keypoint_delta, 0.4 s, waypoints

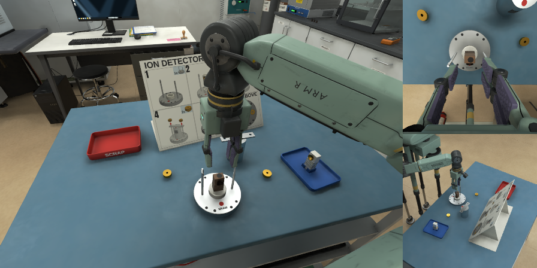R 44 331 311, 0 100 0, 98 0 22, 42. Base. Head -9 40. Camera 489, 0 64 77, 100 0 0

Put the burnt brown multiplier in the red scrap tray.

R500571501511500502488500497 B500500500 E500500
